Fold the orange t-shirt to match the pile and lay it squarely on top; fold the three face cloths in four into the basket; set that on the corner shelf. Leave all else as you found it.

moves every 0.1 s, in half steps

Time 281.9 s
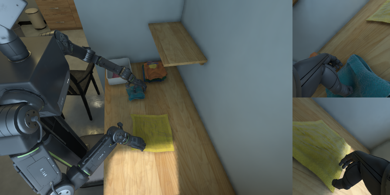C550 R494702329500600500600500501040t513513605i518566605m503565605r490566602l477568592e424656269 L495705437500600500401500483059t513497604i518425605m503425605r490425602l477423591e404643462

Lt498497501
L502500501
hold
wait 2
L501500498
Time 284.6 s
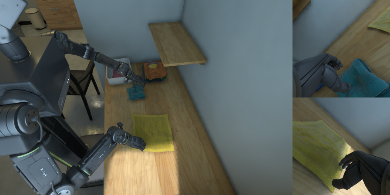C550 R494702329500600500600500501040t513513605i518566605m503565605r490566602l477568592e424656269 L492696436500600500401500483046t513489604i518431605m503428605r490427602l477426592e402639466

L474508491
hold
L490502497
hold
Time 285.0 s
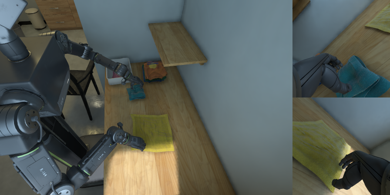C550 R494702329500600500600500501040t513513605i518566605m503565605r490566602l477568592e424656269 L489697435500600500401500483052t513493605i518429605m503428605r490427602l477426592e400639466

hold
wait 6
L500504497
L500508493
L499516487
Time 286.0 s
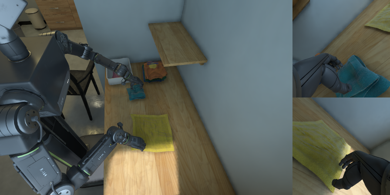C550 R494702329500600500600500501040t513513605i518566605m503565605r490566602l477568592e424656269 L489698435500600500401500483052t513493605i518429605m503428605r490427602l477426592e400640466

L500520483
L499524484
L499526487
L498528489
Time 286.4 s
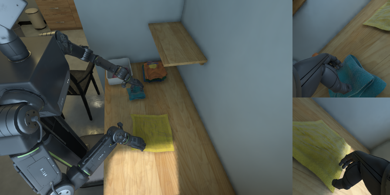C550 R494702329500600500600500501040t513513605i518566605m503565605r490566602l477568592e424656269 L489702433500600500401500483052t513493605i518429605m503428605r490427602l477426592e400643463

L499528492
L498524496
L500520497
hold
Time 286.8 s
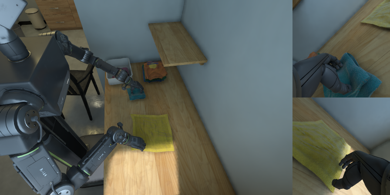C550 R494702329500600500600500501040t513513605i518566605m503565605r490566602l477568592e424656269 L489706432500600500401500483052t512494605i517429605m503428605r490427602l477426592e400645461

L498508499
Lt501499500r500501500
Lm500500501
Lr499501500
Lt501497500i500503500m500503500r500503500l500502500
Lt501495500i500505500m500505500r500505500l500504500
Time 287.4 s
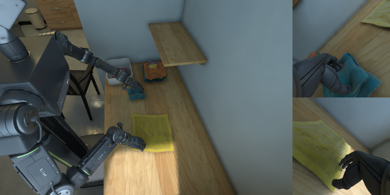C550 R494702329500600500600500501040t513513605i518566605m503565605r489566602l477568592e424656269 L489706432500600500401500483052t512494604i517429605m503429605r489429602l477427592e401645461

Li500505500r500505500l500504500
Lt501494500i500505500m500505500r500505500l500504500
Li500505500m500505500r500505500l500504500
Li500505500m500505500r500505500l500504500
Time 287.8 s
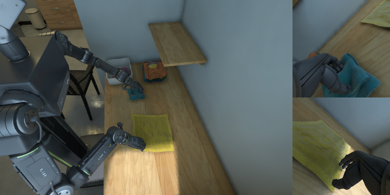C550 R494702329500600500600500501040t513513605i518566605m503565605r489566602l477568592e424656269 L489706432500600500401500483046t512493604i517434605m503434605r490434602l477433592e401645461

Lt501494500i500505500m500505500r500505500l500504500
Li500505500m500505500r500505500l500504500
Li500505500m500505500r500505500l500504500
Lt501494500i500505500m500505500r500506500l500504500
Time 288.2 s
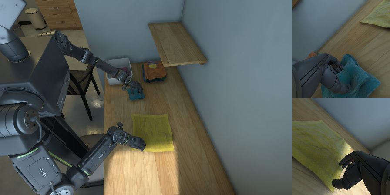C550 R494702329500600500600500501040t513513605i518566605m503565605r489566602l477568592e424656269 L489706432500600500401500483040t511492604i517439605m503440605r490440602l477438592e401645461

Lt501493500i500505500m500505500r500506500l500504500
Li501505500m500505500r500506500l500505500
Lt501493500i501505500m500505500r500506500l500505500
Lt501498500i500506500m500505500r500506499l500505500
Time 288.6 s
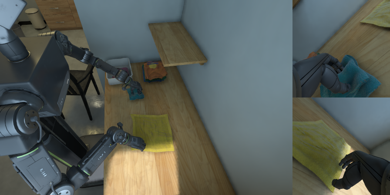C550 R494702329500600500600500501040t513513605i518566605m503565605r490566602l477568592e424656269 L489706432500600500401500483034t512491604i518444606m503445605r489447603l477444592e401645461

Li500506500m500505500r500506499l500505500
Li500506500m500505500r500506500l500505500
Li500507499m500505500r500505500l500505500
Li500507499m500505500r500506500l500506500
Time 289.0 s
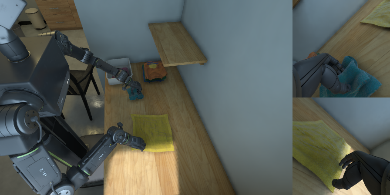C550 R494702329500600500600500501040t513513605i518566605m503565605r490566602l477568592e424656269 L490706432500600500401500483029t512492604i518451606m503451605r489453603l477451592e401645461

Li500506500m500505500r500506499l500506500
Li500506500m500505500r500506499l500506500
Li500507499m500506500r500506500l500506500
Li500508498m500506499
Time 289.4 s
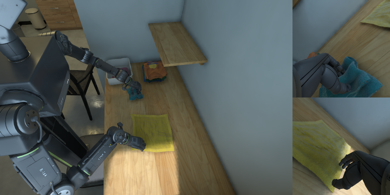C550 R494702329500600500600500501040t513513605i518566605m503565605r490566602l477568592e424656269 L490706432500600500401500483024t512493604i518456606m503456606r489459603l477458592e401645461

Lm500506499
Lt501485499m501503498
Lt502471495i498511495m501506497
Lt504459488i498517491m501510495
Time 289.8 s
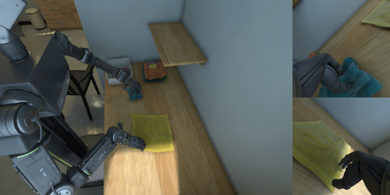C550 R494702329500600500600500501040t513513605i518566605m503565605r489566602l477568592e424656269 L489706432500600500401500483015t511487604i515460605m504459605r489461603l477460592e401645461

Lt505458486i499520490m501511495
Li500519490m500511495
Lt505461485i498520489m499512494
Lt506460484
hold
Lt506459484
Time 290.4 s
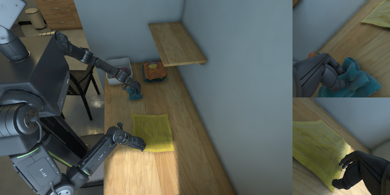C550 R494702329500600500600500501040t513513605i518566605m503565605r489566602l477568592e424656269 L489706432500600500401500483009t511483604i518462604m504460606r489460603l477460592e401645461

Lr501502499
Lt506459483
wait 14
L499500502
L497492500
L496478502
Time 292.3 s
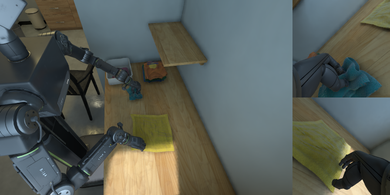C550 R494703329500600500600500501040t513513605i518566605m503565605r489566602l477568592e424656269 L489705432500600500401500483009t511483604i518461604m504460606r489459603l477460592e401645461

L496466502
L495456504
L492448504
L491446506
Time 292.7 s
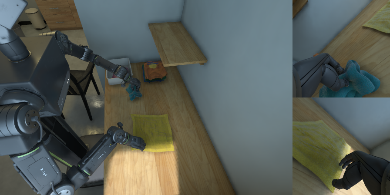C550 R494702329500600500600500501040t513513605i518566605m503565605r489566602l477568592e424656269 L489699432500600500401500483009t511482604i518461605m504460606r489459603l477460592e400642464

L491446506
L490448510
L488448513500500503500
L485450521
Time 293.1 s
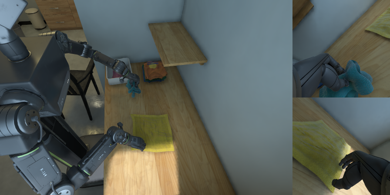C550 R494702329500600500600500501040t513513605i518566605m503565605r490566602l477568592e424656269 L487689435499600500401499483009t511482604i518461605m504460606r489459603l477460592e399637468

L484452526499500504500
L481454530
L481456533
L481460533499500502500
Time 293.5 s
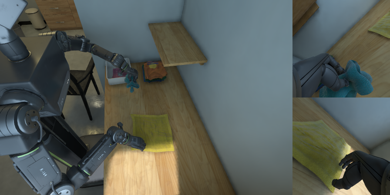C550 R494702329500600500600500501040t513513605i518566605m503565605r489566602l477568592e424656269 L484681440498600499401498483009t511482604i518461605m504460606r489459603l477460592e397630474

L481466530
L484474526500500503500
L489482519
L493490510
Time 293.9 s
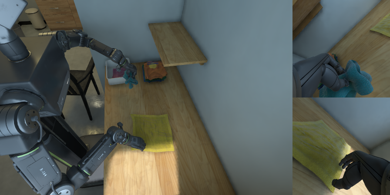C550 R494702329500600500600500501040t513513605i518566605m503565605r490566602l477568592e424656269 L482677444497600499401497483009t511482604i518461605m504460606r489459603l477460592e394622478

hold
hold
L498498499
hold
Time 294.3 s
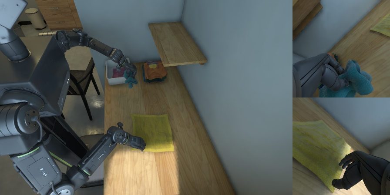C550 R494702329500600500600500501040t513513605i518566605m503565605r490566602l477568592e424656269 L482676445497600500401497483009t511482604i518461605m504460606r489459603l477460592e394621478

hold
hold
hold
L495496504
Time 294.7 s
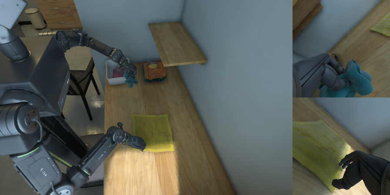C550 R494702329500600500600500501040t513513605i518566605m503565605r490566602l477568592e424656269 L482676445497600500401497483009t511482604i518461605m504460606r489459603l477460592e394621478

L491494509499500502500
L487490515
L486488520
L483486524500498503500
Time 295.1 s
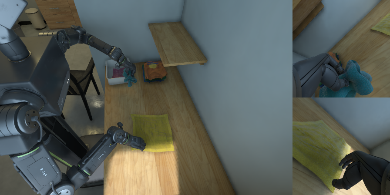C550 R494702329500600500600500501040t513513605i518566605m503565605r489566602l477568592e424656269 L480675448496600499402496483009t511482604i518461605m504460606r489459603l477460592e393617480

L479486526499498504500
L475484531
L470482535499500504500
L466482540499500504500
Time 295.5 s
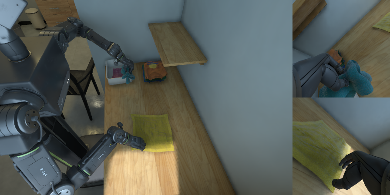C550 R494702329500600500600500501040t513513605i518566605m503565605r490566602l477568592e424656269 L475672454494600499402494482009t511482604i518461604m504460606r489460603l477460592e391606483

L463484542501498506500
L460486545500498507500e519362508
L457488546e521372498
L453492548499498509500
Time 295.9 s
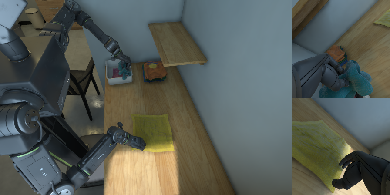C550 R494703329500600499600500501040t513513605i518566605m503565605r489566602l477568592e424656269 L469671462491600498402491482009t511482604i518461604m504460606r489460603l477460592e394584485

L449494550499498509500
L445498549497498510500
L442500550497498510500
L441502549499498512500t506459483
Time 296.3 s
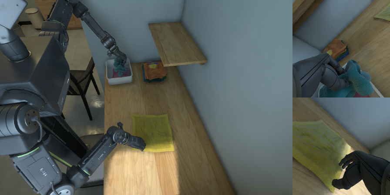C550 R494702329500600500600500501040t513513605i518566605m503565605r489566602l477568592e424656269 L459671471485599497403485481009t511482604i518461604m504461606r489460603l477460592e395569483

L442504547499498512500
L443506542499498512500
L446508538499498512500
L450512528499500512500
